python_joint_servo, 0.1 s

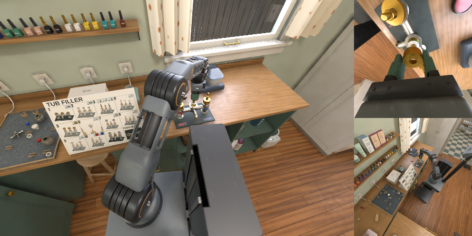R joints 119 46 67 0 67 -112, -220 -501 185, 0 0 -100, -13 -99 0, 43. Torso joints 579. Base. Head -95 52. Camera -67 91 739, -5 -61 -79, -100 9 0
arm.servo_j([2.080, 0.807, 1.173, 0.000, 1.166, -1.952])
arm.gripper.move(0.043)
torso.move(0.579)
base.move(0.000, 0.000, 0.000)
head.move(-1.657, 0.906)

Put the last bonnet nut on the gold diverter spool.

arm.servo_j([2.079, 0.810, 1.176, 0.000, 1.160, -1.951])
arm.gripper.move(0.033)
head.move(-1.654, 0.907)
